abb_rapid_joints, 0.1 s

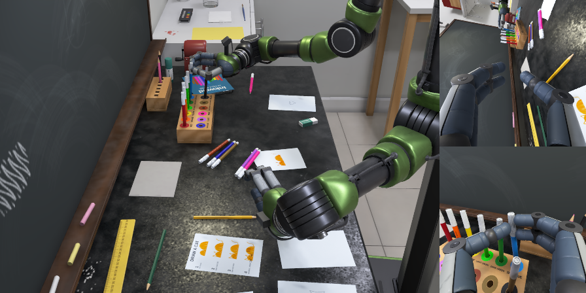R joints 31 9 68 84 -94 -19, 617 -285 147, 92 40 0, 40 -91 13, 4, tips 0 -11 129, 12 10 130, -12 10 129. L joints 49 -12 106 40 -109 -100, 377 262 143, 46 -87 -15, -13 10 -99, 22, tips 0 20 146, 12 -19 147, -12 -18 146. Torso joints 643. Base. Camera 326 1044 734, 13 -83 -54, -99 -14 -2
T_ROB_R: MoveAbsJ [31.3,8.9,68.1,84.2,-93.6,-19.1], vmax, fine, tool0;
T_ROB_R: g_MoveTo 3.7;
T_ROB_R: Set_thumb [0.0,-10.7,128.9];
T_ROB_R: Set_index [11.5,9.9,129.8];
T_ROB_R: Set_middle [-11.5,10.1,129.5];
T_ROB_L: MoveAbsJ [48.7,-11.7,105.8,39.6,-109.2,-100.2], vmax, fine, tool0;
T_ROB_L: g_MoveTo 21.8;
T_ROB_L: Set_thumb [0.0,20.1,145.5];
T_ROB_L: Set_index [11.5,-19.1,146.9];
T_ROB_L: Set_middle [-11.5,-18.5,146.3];
Set_torso [643.2];
Set_base [0.0,0.0,0.0];

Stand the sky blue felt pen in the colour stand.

T_ROB_R: MoveAbsJ [31.4,9.9,67.1,84.7,-94.2,-15.6], vmax, fine, tool0;
T_ROB_R: g_MoveTo 0.1;
T_ROB_R: Set_thumb [0.0,-9.5,128.5];
T_ROB_R: Set_index [11.5,7.6,128.7];
T_ROB_R: Set_middle [-11.5,8.9,128.7];
T_ROB_L: g_MoveTo 21.7;
T_ROB_L: Set_thumb [0.0,19.4,145.6];
T_ROB_L: Set_index [11.5,-18.9,147.0];
T_ROB_L: Set_middle [-11.5,-18.6,146.3];
